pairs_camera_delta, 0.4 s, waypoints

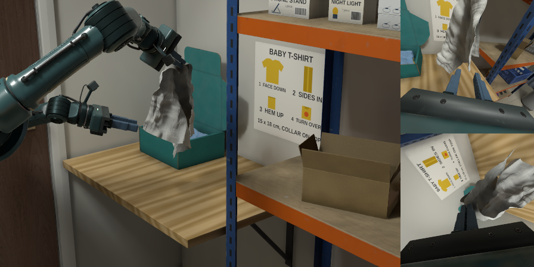R -57 -197 1666, 50 30 81, -55 83 3, 2. L -190 -23 1699, 94 20 26, 19 31 -93, 30. Base. Camera 754, -1 -95 -31

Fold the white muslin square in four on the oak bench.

R: position x=+0 y=+0 z=+0 | L: position x=+26 y=+7 z=+5 rotation rx=+0.0 ry=-0.2 rz=-0.6 | base forward=+0 left=+0 turn_left=+0.0
